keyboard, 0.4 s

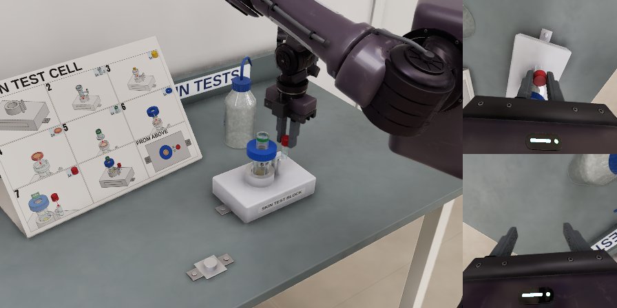R 190 649 1390, 0 100 -1, -99 0 15, 81. L 148 711 1118, 0 100 0, 73 0 -69, 22. Base. Camera 844, 2 56 83, 100 -3 0

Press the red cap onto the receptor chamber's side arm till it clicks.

R> a2 s2 L> a2 f1 s1 x22
